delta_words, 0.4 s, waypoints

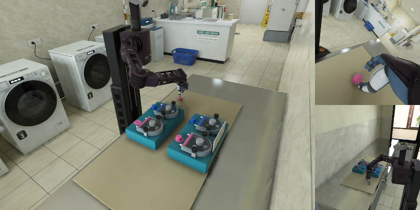R 129 628 1097, 0 100 0, 31 0 95, 40, tips 13 13 104, 20 65 105, 5 66 105, -8 34 55, -18 33 50. Base. Camera 691, -2 55 84, 100 5 0

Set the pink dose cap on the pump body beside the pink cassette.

R down 19 away 1 open 1t500500500i500500500m500500500r500500499l500500500 B500500500
